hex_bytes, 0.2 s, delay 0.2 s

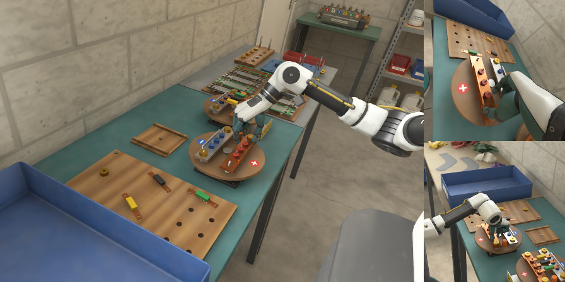R 162 515 785, 1 100 0, -94 1 -33, 25, tips 19 17 125, 15 70 125, 6 43 74, -10 40 66, -21 39 59. Base. Camera 598, 7 56 82, 99 -12 0

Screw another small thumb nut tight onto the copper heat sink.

77F7D6807800800800DD57E68147FA800800800800800800800800800800800800800800800
